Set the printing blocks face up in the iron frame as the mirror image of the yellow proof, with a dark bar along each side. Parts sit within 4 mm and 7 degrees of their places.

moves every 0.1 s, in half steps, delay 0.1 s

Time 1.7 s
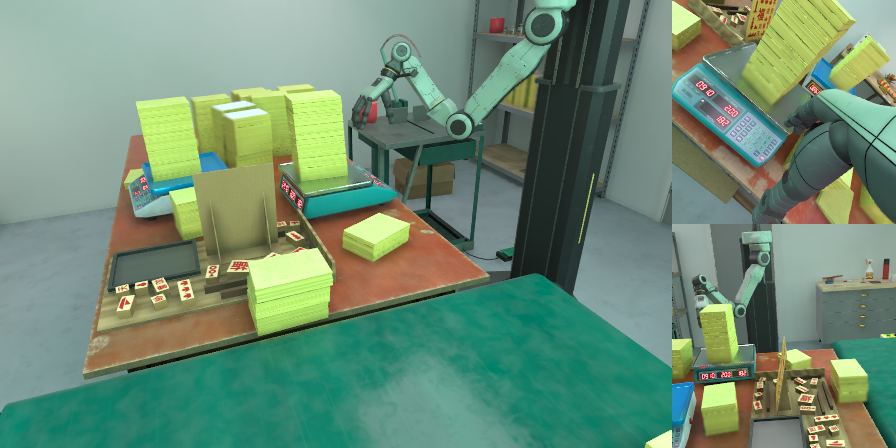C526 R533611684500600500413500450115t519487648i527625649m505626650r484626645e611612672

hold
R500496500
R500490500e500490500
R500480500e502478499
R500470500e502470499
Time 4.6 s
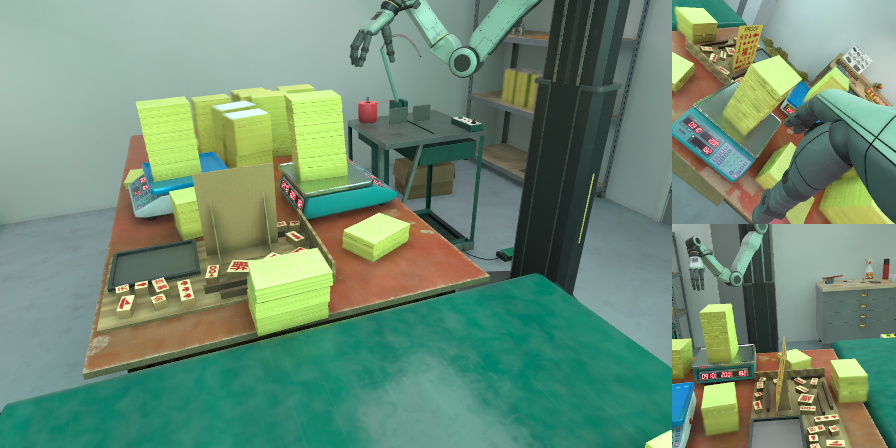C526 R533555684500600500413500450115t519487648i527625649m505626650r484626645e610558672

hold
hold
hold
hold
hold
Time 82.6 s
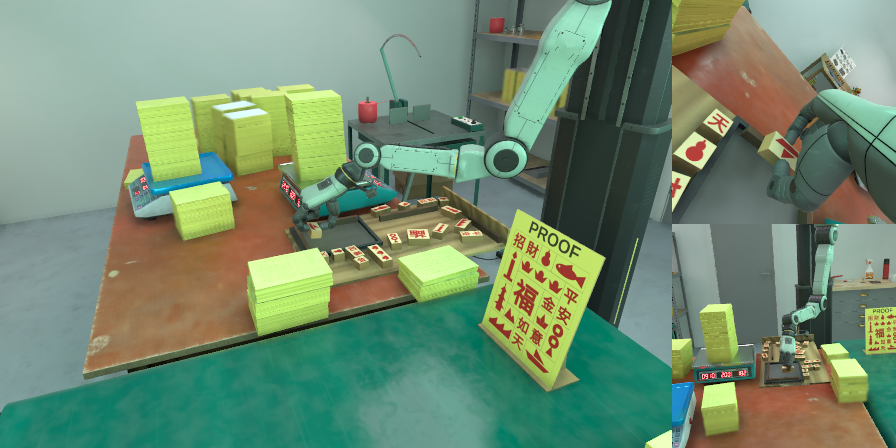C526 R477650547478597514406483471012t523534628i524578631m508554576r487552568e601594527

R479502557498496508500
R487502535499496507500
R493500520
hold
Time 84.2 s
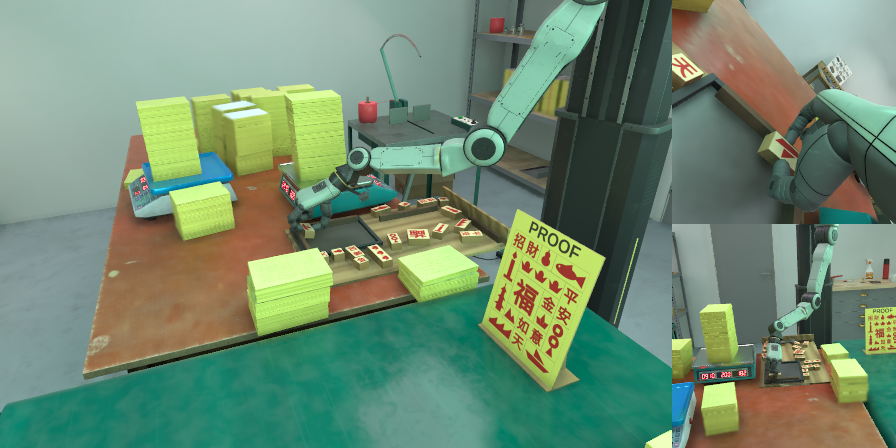C526 R472658560473596511408478468012t523534628i524578631m508554576r487552568e591589536

R500502500t501507497i501493497
Rt500503499i500497499
Rt500499500i500501500
R500500500
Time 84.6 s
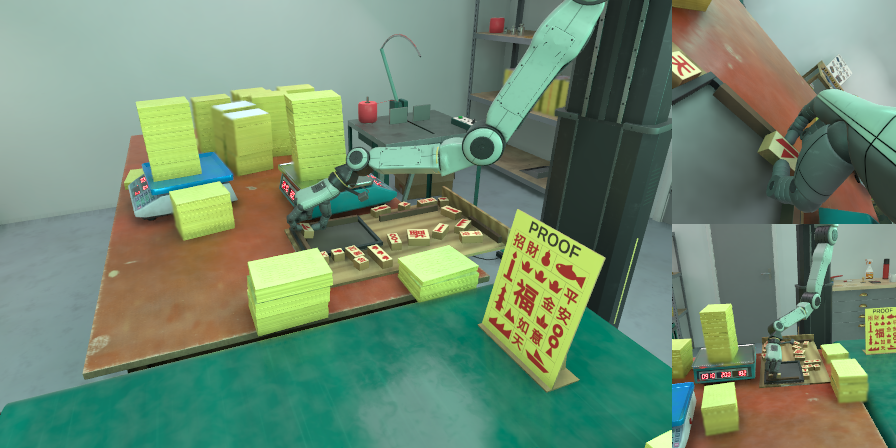C526 R472658560473596511408478468013t523534628i523578631m508554576r487552568e590589536

Rt500499500i500501500
Rt500499500i500501500
Rt500497500i500503500
Rt500497500
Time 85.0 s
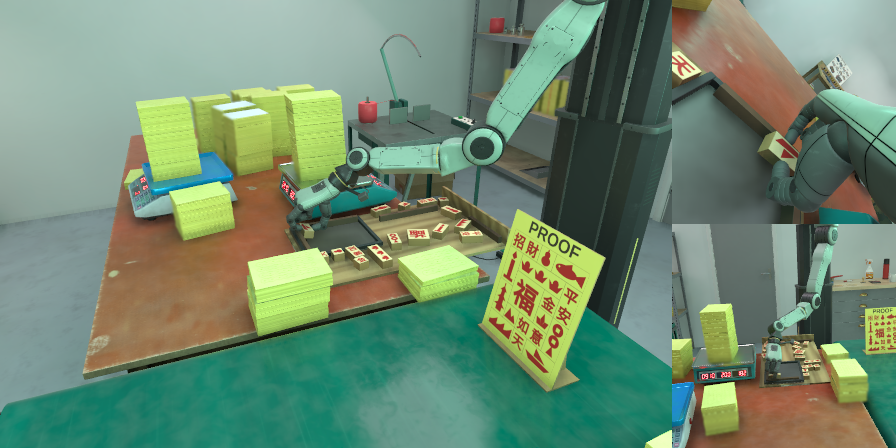C526 R472658560473596511408478468015t523532629i524580630m508554576r487552568e590589536

Rt500499500
hold
hold
R500496500
R500492500
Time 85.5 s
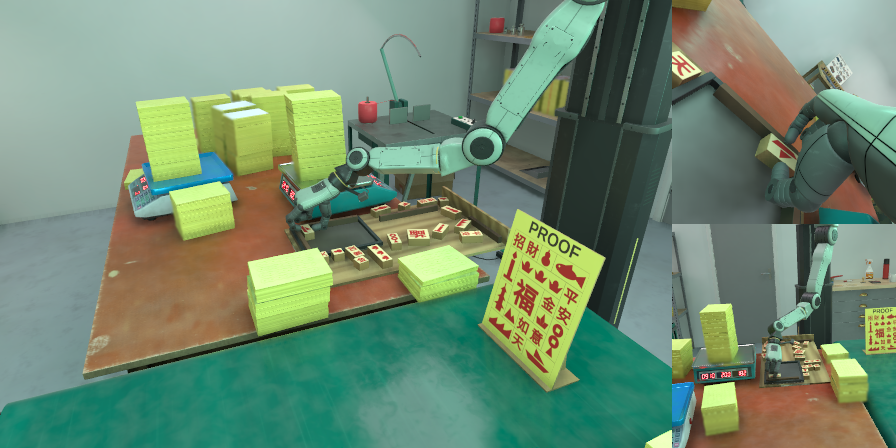C526 R471658560473596511408478468018t522531629i524582630m508554576r487552568e590589536

R500480500m500499505r500498505
R500470500i499500500m500500507r500499506
R500478500m500500507r500499506
Rm500500507r500499506
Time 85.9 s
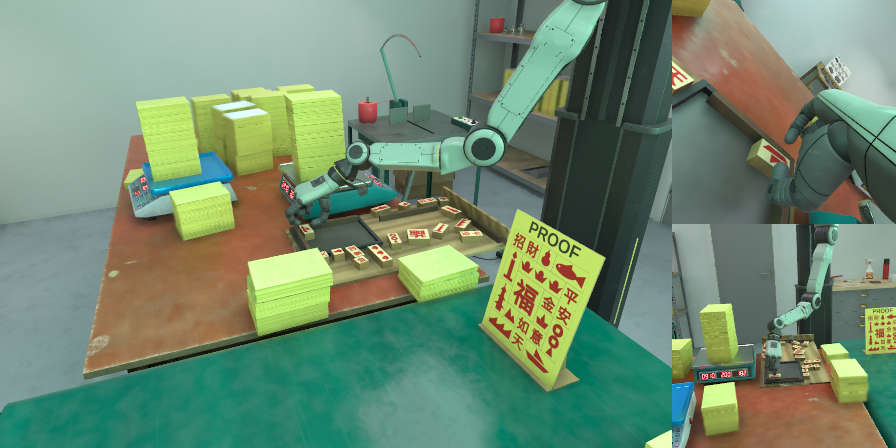C526 R471653560473596512408478468018t522531629i523582630m508553582r487551573e591589536

Rm500499506r500498505
Rm500499505r500498504
R506498499500498500500t500498500i500502500
R538490490504480500500t500495500i500505500
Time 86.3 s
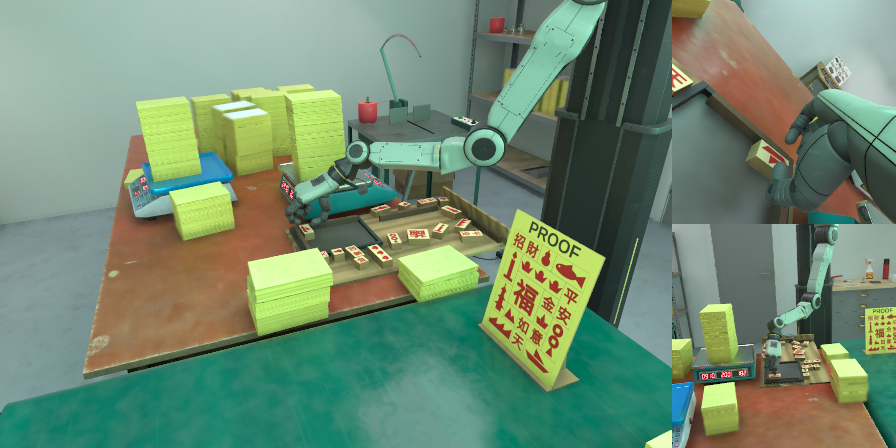C526 R471653560473596511408478467017t522531629i523582630m508552589r487548579e591589536

R571484479510458497500t499492501i499508501
R591482474511446496500t497490507i498510507
R601482471512440498500t497489512i497510512
R603488472513438499500t497493511i498505510
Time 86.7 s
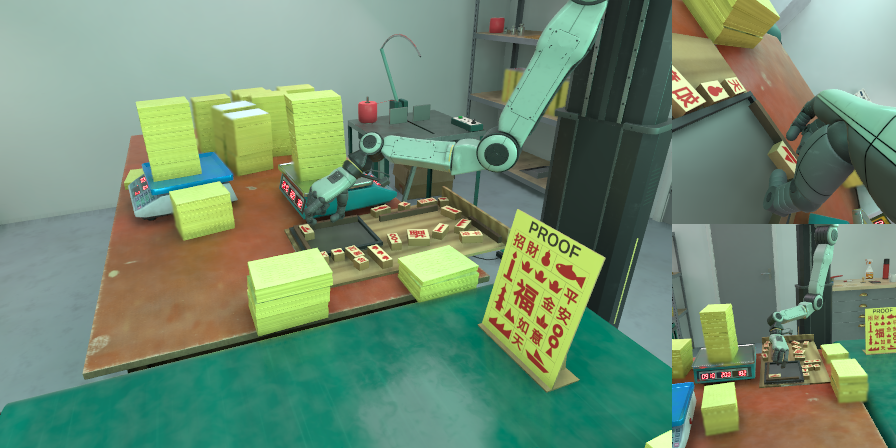C526 R488650556471595510423483438033t521521633i521593636m508552590r487548579e600593534

R603492472513436499500t499496507i499503506
R604496469513436499500
R604500469513438502500
R603504472512438505500t501499500
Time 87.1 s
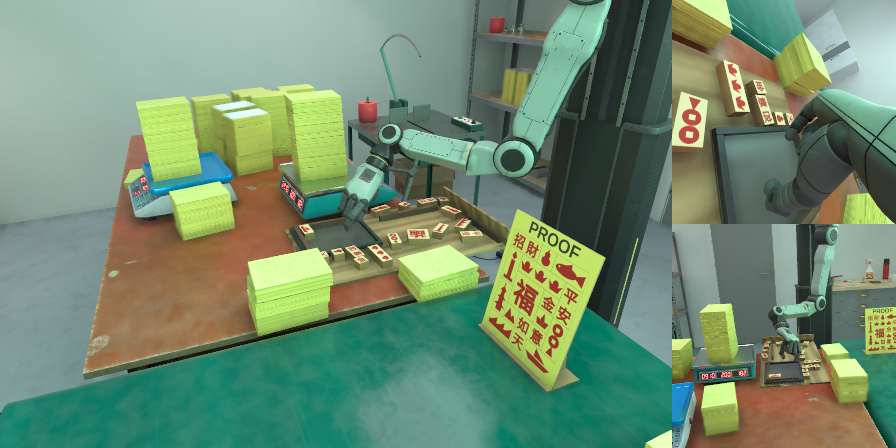C526 R510648548466594506461491408041t519515643i519598644m508552590r487548579e610596531

R600506474512438505500
R584508478509448504500
R564510483505460502500
R542508488503472501500
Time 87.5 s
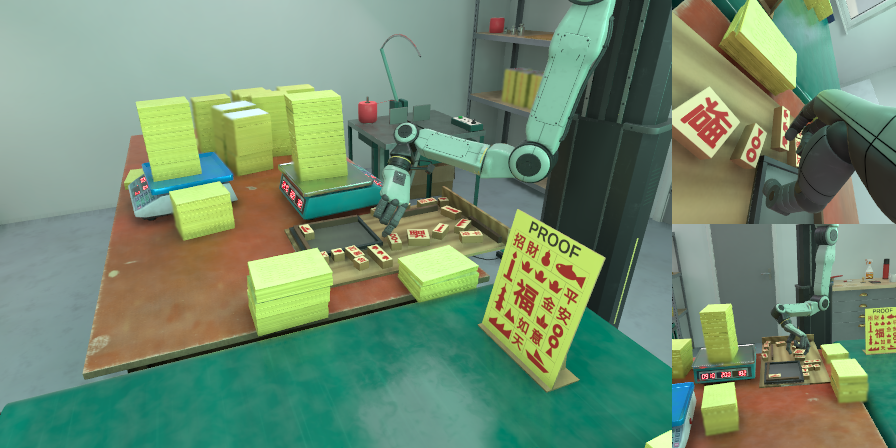C526 R530649543460592498501499400042t520514643i519598644m508552590r487548579e619598527

R524504493503484501500
R512502498500492500500
hold
hold
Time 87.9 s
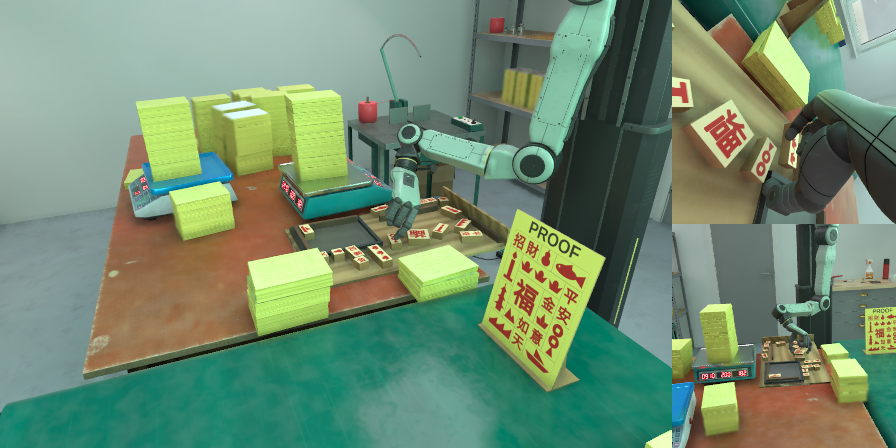C526 R535650541459591494513500401042t520514643i519598644m508552590r487548579e621598526

hold
R501518502502500499500
R502536503
R501538502502500499500
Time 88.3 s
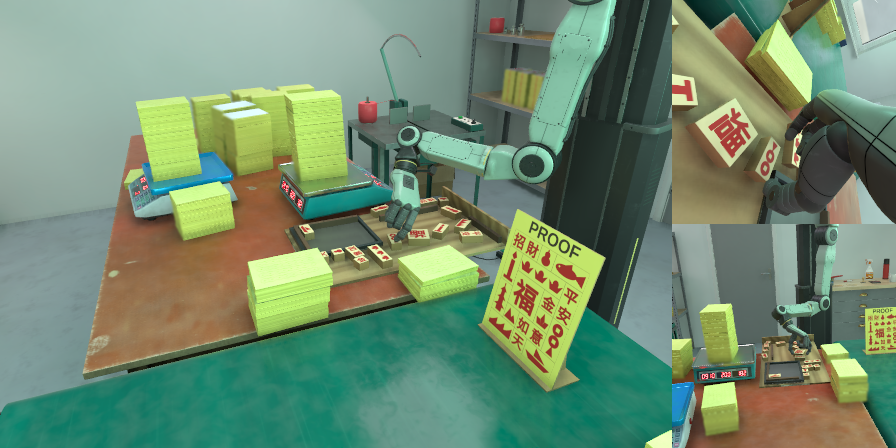C526 R535653542460591495513500401042t520514643i519598644m508552590r487548579e620598526

R500530500
R500520500
R501512502
R501506502
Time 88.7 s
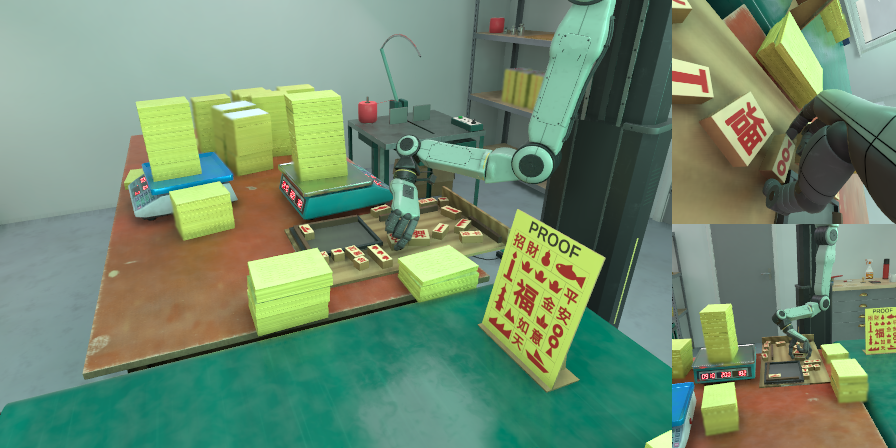C526 R535659542460592495513500401042t520514643i519598644m508552590r487548579e620598526

R500502500
hold
Rt500502497i500498497
Rt501506491i501495492
Ri501496492
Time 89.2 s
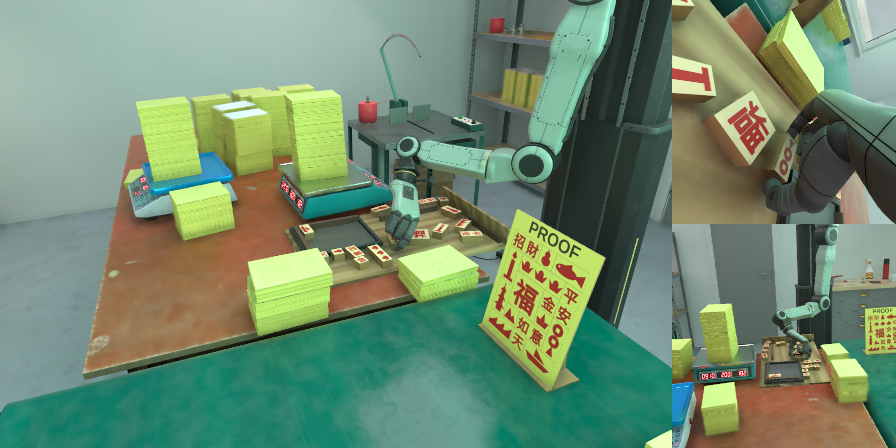C526 R535659542460592496513501401040t520516641i520596642m508552590r487548579e620598526

Rt501504492i502496492
Rt499503503i500496502m500500499
Rt499508504i500490503m500500496r500500497
Rt500514502i501486501r500500496
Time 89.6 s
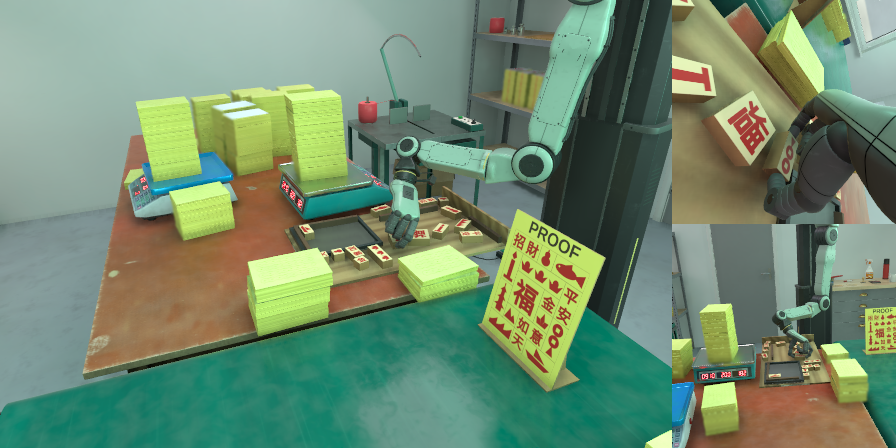C526 R535659542460592495513501401035t520519636i520594637m508552589r487548579e620598526

Rt501515498i502486497m500500496
Rt502515496i502486496m500500496r500500497
Rm500500496r500500497
Rt501514496m500500496r500500497
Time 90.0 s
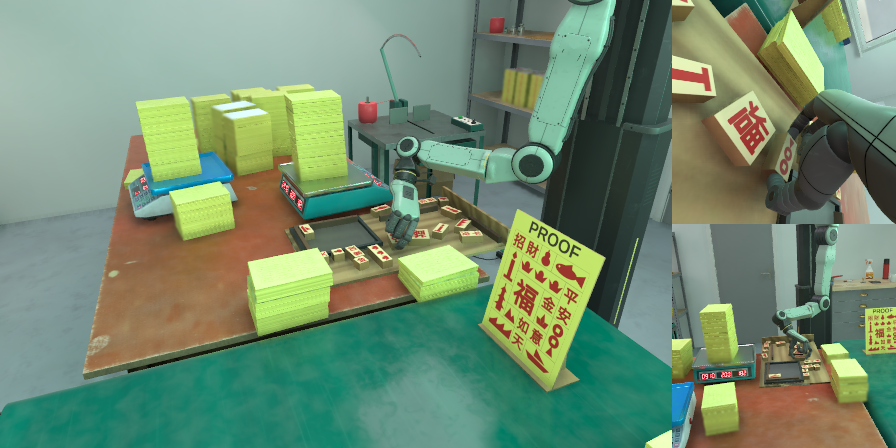C526 R535659542460592495513501401033t521520638i520593639m508552583r487548574e620598526

R500498500m500500496r500501497
R500492500m500500496r500501497
R500484500
R500472500m500501498r500501497
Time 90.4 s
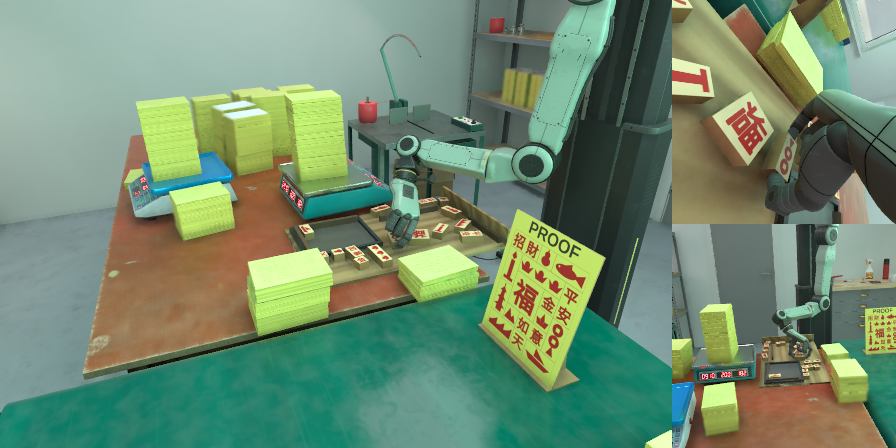C526 R535658542460592495513501401033t521520637i520593639m508552578r487549570e620598526

R498460501500502500500
R482454508497514499500
R460458515496530500500m500501499r500502499
R437476526494546501500
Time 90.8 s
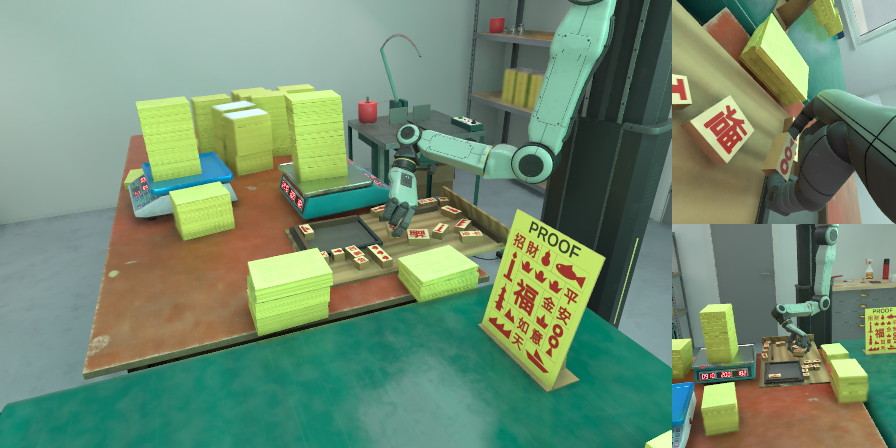C526 R532649543460592498505500400034t520520637i520593639m508553577r487550568e620598526

R421494535493558499500
R415504536492564502500
R414504535493566504500
R415502536494566506500
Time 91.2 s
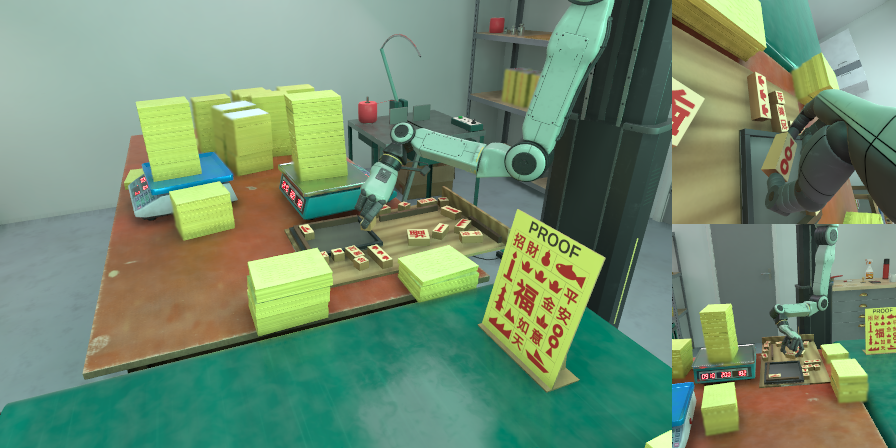C526 R515648551462592510461494408034t520520637i520593639m508554576r487552567e617597529

R415504536495566507500
R416504534498564508500
R418504534498562508500
R427504529498556508500
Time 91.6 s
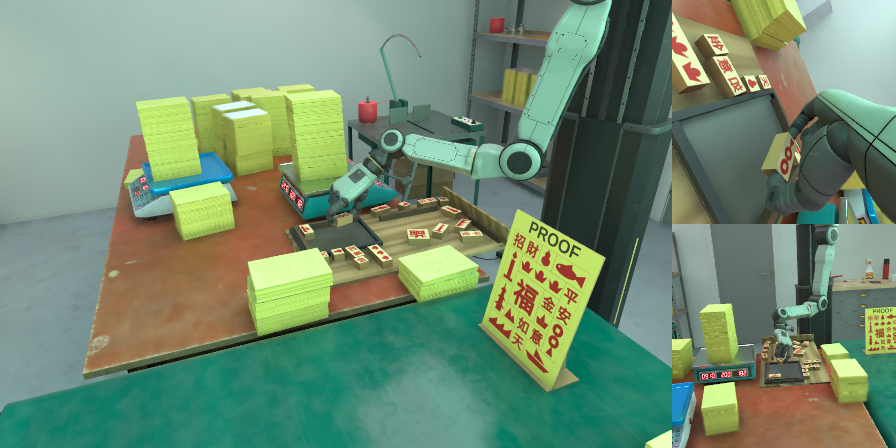C526 R496649560468591524422489438034t520520637i520593639m508554576r487552567e613597529

R439502525499546507500
R455500518501534506500
R474500510502522503500
R487500505
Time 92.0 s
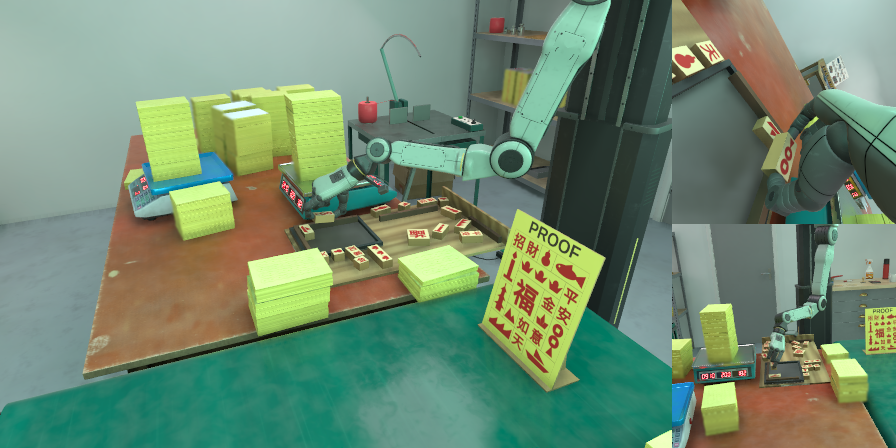C526 R484649565473591532407485466034t520520637i520593639m508554576r487552567e606595529

R496500500501502502500
R500502500501500502500
hold
R502502499
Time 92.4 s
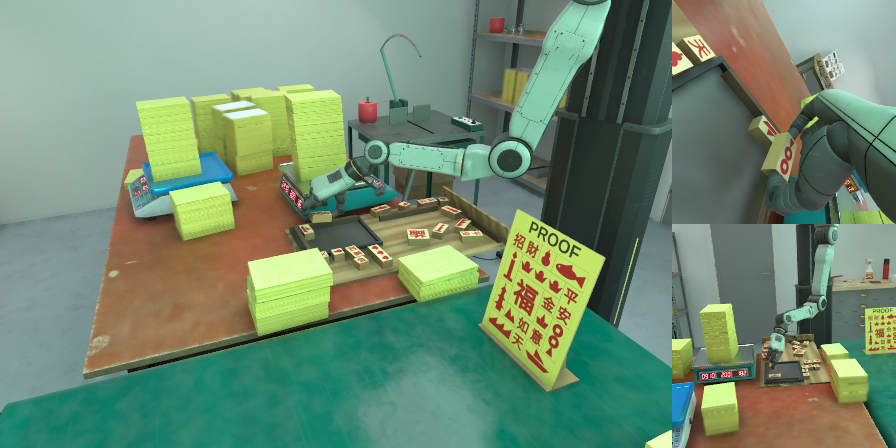C526 R483649566473590533407484468034t520520637i520593639m508554576r487552567e605595529

R503512501498500505500
R504524503496502509500
R505528504497502506500
R501522502
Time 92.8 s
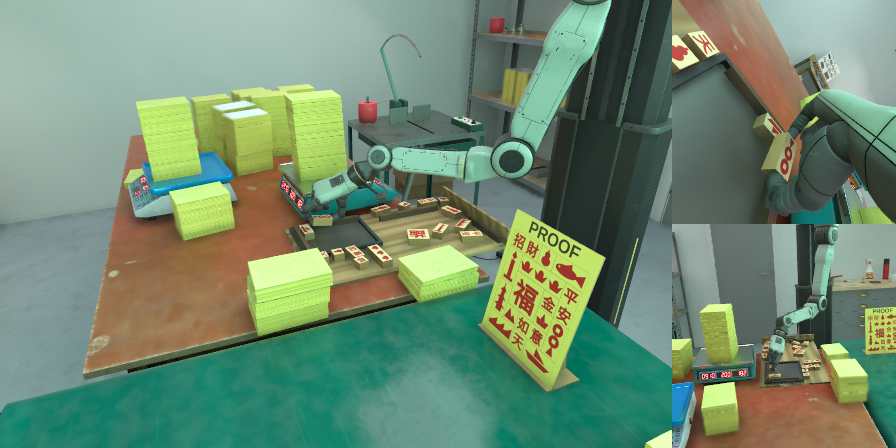C526 R484653566470590532407480469034t520520637i520593639m508554576r487552567e607595529

R498516501
R497512499
R496506500
R492504502
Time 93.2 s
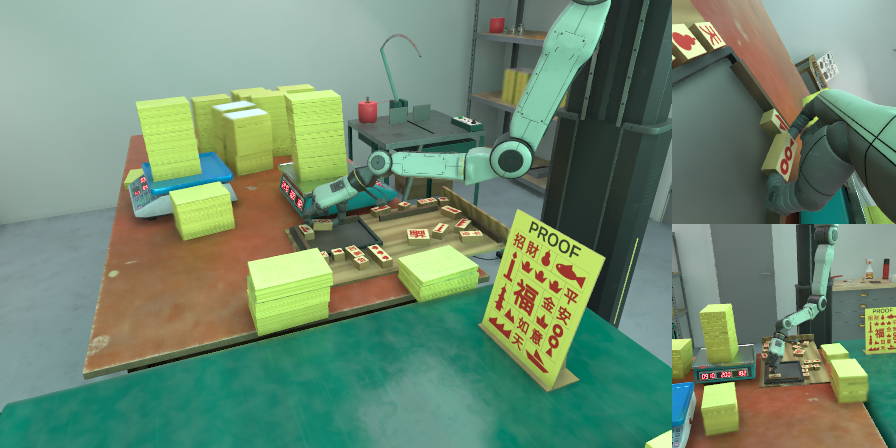C526 R483656566469590532407479469034t520520637i520593638m508554576r487552567e606595529

R490502503
R490502503
hold
R497506502t501512498i501490498
